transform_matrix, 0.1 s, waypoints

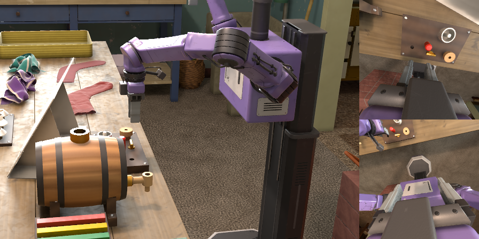R 291 -43 500, 0 0 -100, 0 -100 0, 94. L 498 138 162, 0 -1 -100, 0 -100 1, 33. Camera 777 1874 874, -22 -90 -38, -97 22 4
right matrix: 1.000 0.000 -0.001 0.291 0.000 -1.000 0.001 -0.043 -0.001 -0.001 -1.000 0.500; gripper: 0.094
left matrix: 1.000 0.002 0.003 0.498 0.002 -1.000 -0.006 0.138 0.003 0.006 -1.000 0.162; gripper: 0.033

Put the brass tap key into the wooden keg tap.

right matrix: 1.000 0.000 0.000 0.290 0.000 -1.000 0.000 -0.042 0.000 0.000 -1.000 0.500
left matrix: 1.000 -0.005 0.009 0.498 -0.005 -1.000 -0.002 0.135 0.009 0.002 -1.000 0.159; gripper: 0.058
